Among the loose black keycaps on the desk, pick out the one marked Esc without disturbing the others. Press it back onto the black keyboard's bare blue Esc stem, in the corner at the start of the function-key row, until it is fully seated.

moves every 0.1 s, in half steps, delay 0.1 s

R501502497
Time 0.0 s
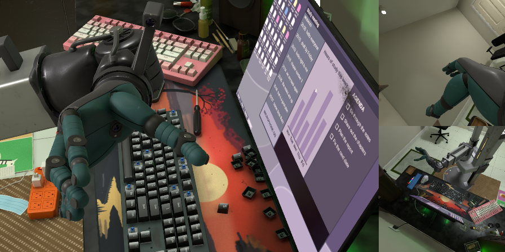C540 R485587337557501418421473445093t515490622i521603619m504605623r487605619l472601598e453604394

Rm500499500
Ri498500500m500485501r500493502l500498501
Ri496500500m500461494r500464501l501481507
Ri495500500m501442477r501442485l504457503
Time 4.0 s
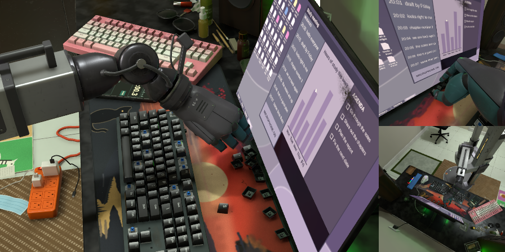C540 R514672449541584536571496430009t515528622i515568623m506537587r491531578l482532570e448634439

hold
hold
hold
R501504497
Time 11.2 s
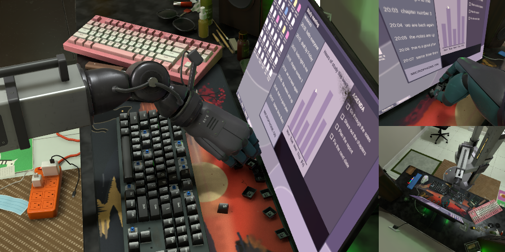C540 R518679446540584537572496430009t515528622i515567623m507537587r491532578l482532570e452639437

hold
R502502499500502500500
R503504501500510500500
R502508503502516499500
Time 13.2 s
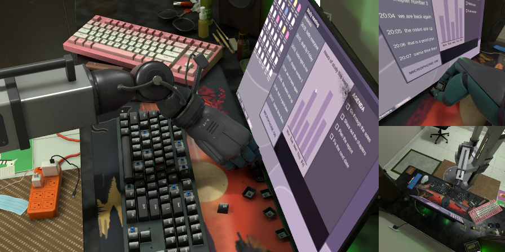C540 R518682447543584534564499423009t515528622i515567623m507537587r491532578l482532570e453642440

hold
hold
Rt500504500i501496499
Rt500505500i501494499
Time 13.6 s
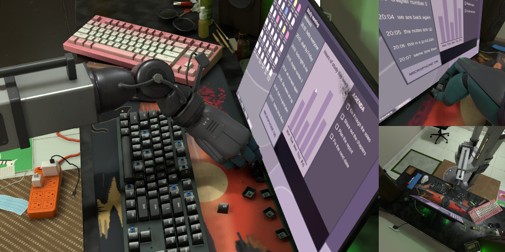C540 R518682447543584534563499422009t515528622i515567623m507537587r491532578l482532570e453641441

Rt500505500i500497500
Rt499505500i499501500
Rt500505500
Rt500499500i500498500
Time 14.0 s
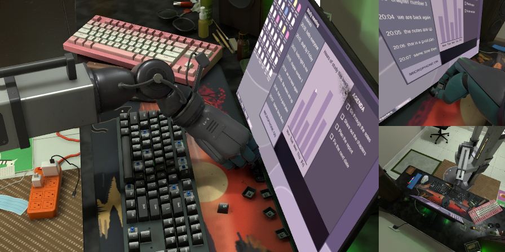C540 R518682447543584534563499422002t515533622i515564622m507537587r491532578l482532570e453641441

Ri501495499
Rt500504498m500499499r500499498l501500500
Rt500507498m500498496r500499496l501500497
Ri500499500l501499496
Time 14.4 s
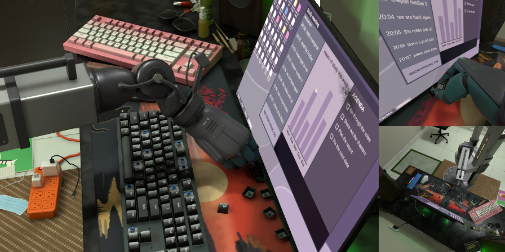C540 R518682447543584534563499422001t515533622i516562622m507536586r491532578l482532570e453641441

Rt501505499m500498496r500499496
Ri500497499m500499496r500499496l501500497
R502504499i500496499m500499496r500499496
Rr500499496l501500498
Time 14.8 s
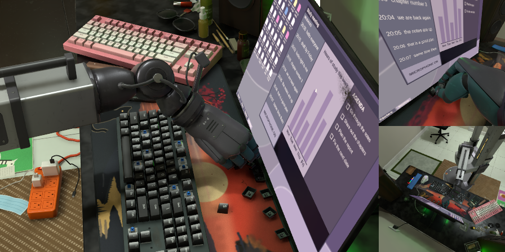C540 R518682447543584534563499422000t516537621i516562622m507534581r491530573l482531565e453641441

Rt499502500
Rt500501500i500499500m500500501r500501500l500500501
Rt500500499i500501500r500501502
Rt500499500i500501500
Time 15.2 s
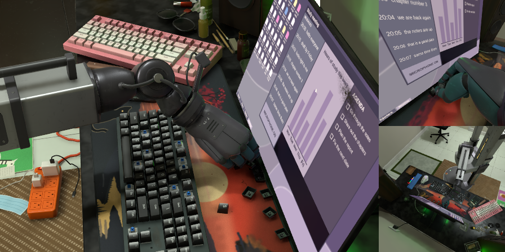C540 R519682447543584534563499422000t516536622i516562622m507534580r491530572l482531564e453641441

Ri500501500r500500501
Rt500498500i500502500
hold
Rt500498500
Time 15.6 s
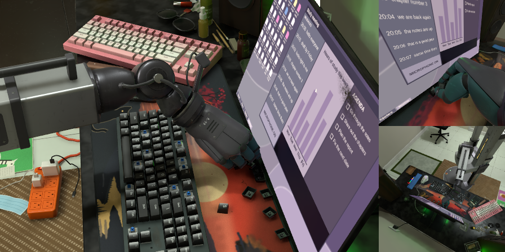C540 R519682447543584534563499422000t516535621i516564622m507534580r491531574l482531565e453641441

Rt500497500i500502500m500501502r500500501l500500501
Rt499494501i499503501m500501503r500500502l500501502
Rm500501503r500501503l500501504
Rm500501503
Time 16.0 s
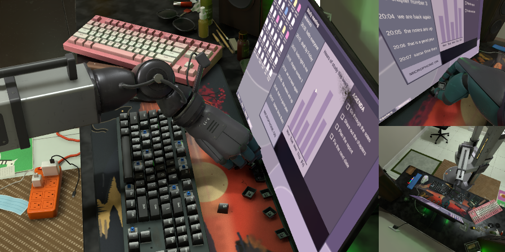C540 R519682447543584534563499422005t515531622i515567623m507535583r491531575l482532566e454642441

Rt500498500m500501503r500500502
R499502498500498500500r500500501l500500502
R499502496497490499500m500501502
R501502494497480499500
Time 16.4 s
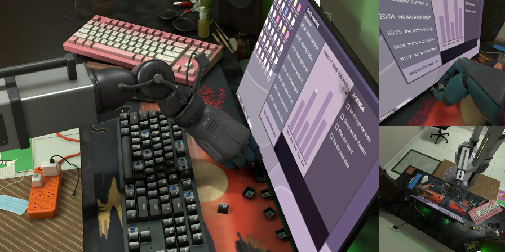C540 R518682447543584534564498423009t515528622i515567623m507536586r491531578l482532569e453642441

R501502494499480498500l501501501
R499502496499486498500
hold
R501504497l500500501
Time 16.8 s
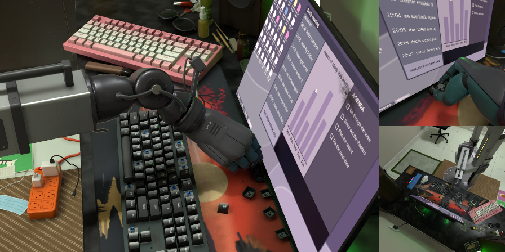C540 R518682447539584537573497432009t515528622i515567623m507536587r491531578l482532570e453642436

hold
hold
Ri500501500
hold
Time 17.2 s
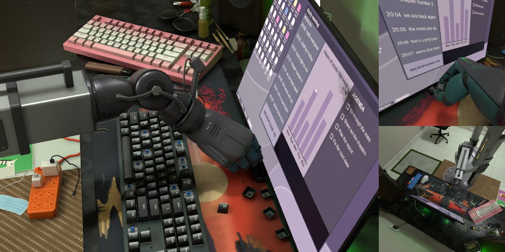C540 R519683447539584538573497432009t515528622i515567623m507536587r491531578l482532570e453642436

hold
R500502500500502500500
R500502500500504500500t500501500i500498500
Rt500505500i501495499
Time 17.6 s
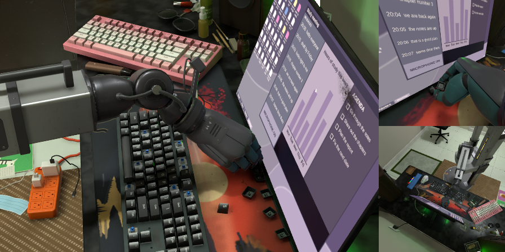C540 R518683447540584537572497431009t515528622i515567623m507536587r491531578l482532570e453642436

hold
Rt500504500
Rt500504500i500502500
Rt500502499i499503501m500500499l501500500
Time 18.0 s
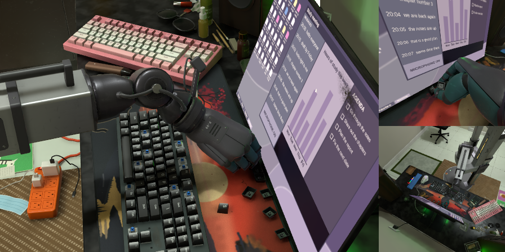C540 R519683447540584537572497430003t515532622i516563622m507536587r491531578l482532570e453642437

Rm500499497r500499497l501500498
Rt500501499m500498496r500499496l501500497
Rt500502500i500498500m500498496r500499496
Rt500503500r500499496l501500498
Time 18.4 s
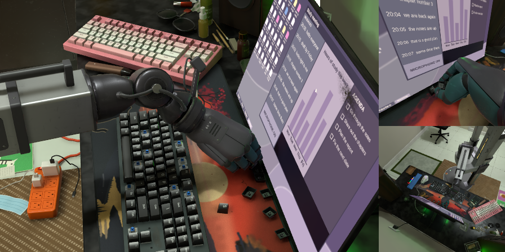C540 R519683447540584537572497430002t515534621i515566623m507535583r492531576l482532568e453642437

Rt499500501i500497500m500502504r500501503l500500503
Rt500501500i501497500m500502504r500501503
Rm500501501r500500501l501500501
Rt500504499i500497500m500499497r500499497l501500498
